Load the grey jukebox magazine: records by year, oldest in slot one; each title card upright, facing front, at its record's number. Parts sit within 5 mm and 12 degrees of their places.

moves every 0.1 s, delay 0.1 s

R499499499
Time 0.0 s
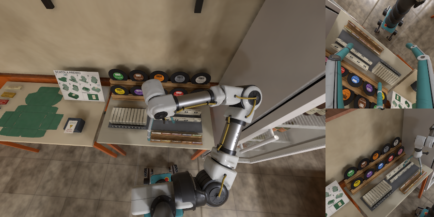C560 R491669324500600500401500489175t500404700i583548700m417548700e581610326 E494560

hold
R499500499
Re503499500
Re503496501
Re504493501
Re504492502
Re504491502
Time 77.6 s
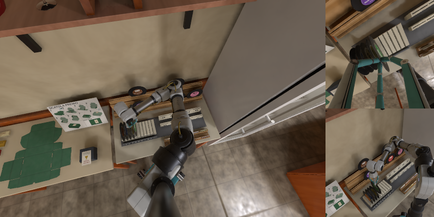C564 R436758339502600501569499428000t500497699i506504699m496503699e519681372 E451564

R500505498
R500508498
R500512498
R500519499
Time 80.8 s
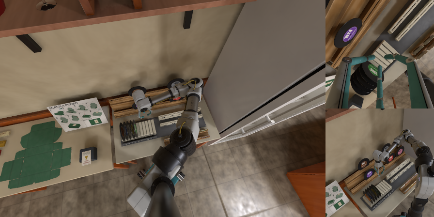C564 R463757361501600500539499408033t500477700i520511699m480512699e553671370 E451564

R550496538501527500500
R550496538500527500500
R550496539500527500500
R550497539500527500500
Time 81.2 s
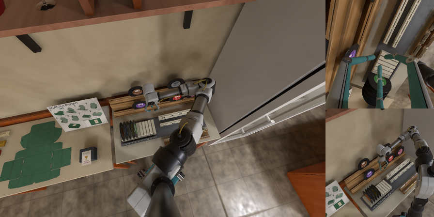C564 R478756373501600500511500401033t500477700i520511699m480512699e567665365 E451564

R550497539501527500500
R550498539501527500500
R550498539501527500500
R550498539500527500500
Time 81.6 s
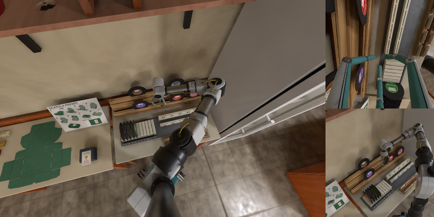C564 R493755386500600500482500402033t500477700i520511699m480512699e577658359 E451564

R550499539500527500500
R549499539500527500500
R550500539501526500500
R553502541501526500500
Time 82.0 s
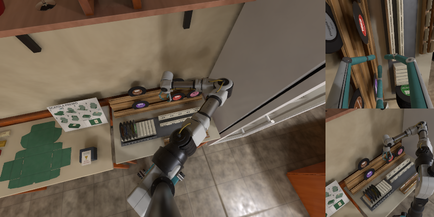C564 R508755399500600499455499411033t500477700i520511699m480512699e583653354 E451564

R555504542501524500500
R554508542500519500500
R550511538500514500500
R538513529
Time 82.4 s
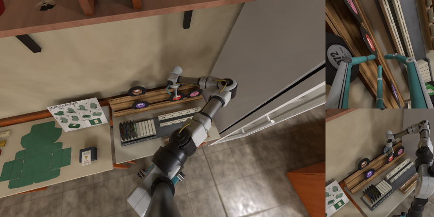C564 R524757412500600499433499426033t500477700i520511699m480512699e586651352 E451564

R526514518501505499500
R513510508
hold
hold
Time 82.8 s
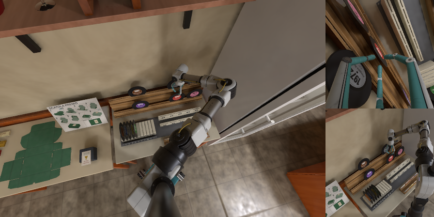C564 R534761420500600499428499431033t500477700i520511699m480512699e585651352 E451564

hold
R500499498
hold
R500500498t500503500i498499500m502499500
R500504498t500505500i496498500m504498500
R500510498t500505500i496498500m504498500
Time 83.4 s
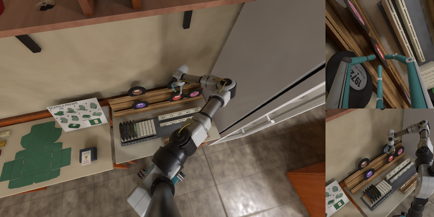C564 R535762420500600500428500431031t500478700i519511699m480511699e585651352 E451564

R499515498t500505500i496498500m504498500
R499518498t500505500i496498500m504498500
R500515498t500505500i496498500m504498500
R500511498t500505500i496497500m504498500
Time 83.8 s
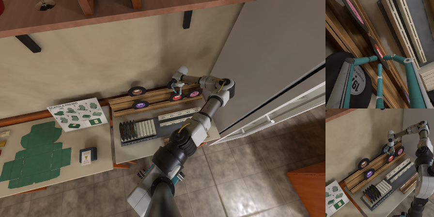C564 R534766420500600500428500431018t500486700i514508699m486509699e584653353 E451564

Rt500505500i496497500m503497500
R500502498t500505500i496498500m503497500
Rt500505500i496498500m504498500
Rt500505500i496498500m504498500
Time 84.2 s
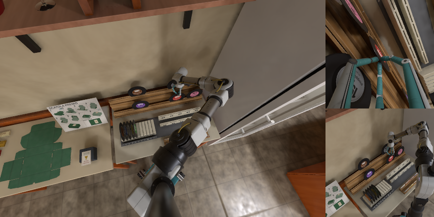C564 R534769420500600500428500431006t500492700i509505699m490505699e584653353 E451564

Ri500499500m504498500
Rt500501499i500500499m504498500
Rt500500499m504497500
Rt500506498i493496498m505497498
Rt500514495i484491494m513492493
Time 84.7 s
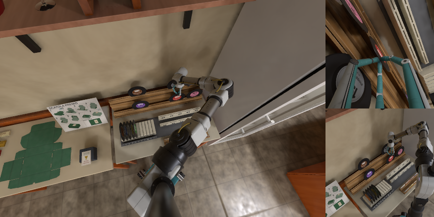C564 R535770420500600500428500431002t500494700i509505699m495503700e584653354 E451564

R500498498t500520492i476486489m521488488
R500497498t500521491i476485488m523486488
R500494498t500520491
R500487498
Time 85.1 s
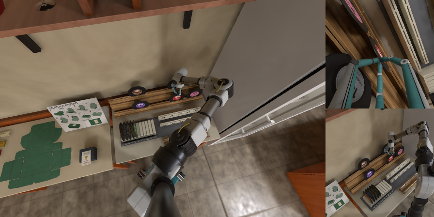C564 R535769420500600500428500431000t500497699i506505699m496503699e584653353 E451564

R500478498
R500463498
R498450497500499500500
R488444489500497500500
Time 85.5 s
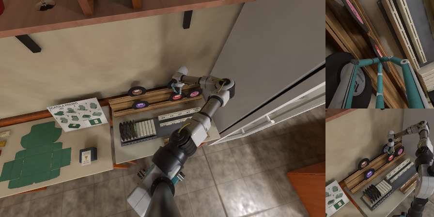C564 R535765420500600500428500431000t500497699i506505699m496503699e585652352 E451564

R476446478500494500500
R463457467500488500500
R455468460500483500500
R453480457500479499500
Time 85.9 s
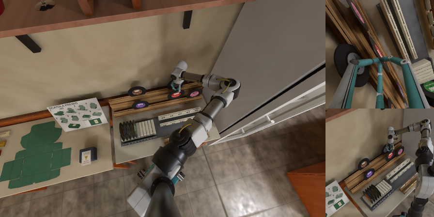C564 R529749415500600500431500427000t500497699i506505699m496503699e588648349 E451564

R453487457499476499500
R454492458499475499500
R455495459499474500500
R455497459500474500500
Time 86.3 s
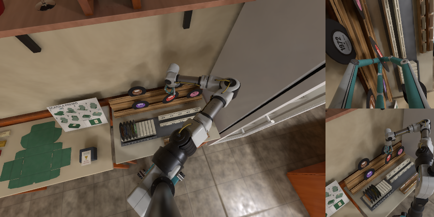C564 R515744403501600500450501413000t500497699i506505699m496503699e587648351 E451564

R455497460500474500500
R455498460500475500500
R455499460499475500500
R455500460499474500500
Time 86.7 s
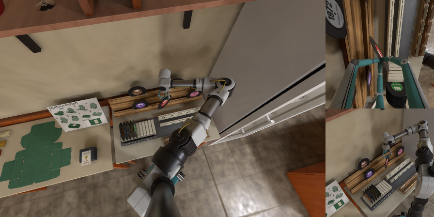C564 R501743391501600501476501403000t500497699i506505699m496503699e583652355 E451564

R455501460499474499500
R456501460499474499500
R455502460499475500500e469521518
R455502460500475500500e465519518
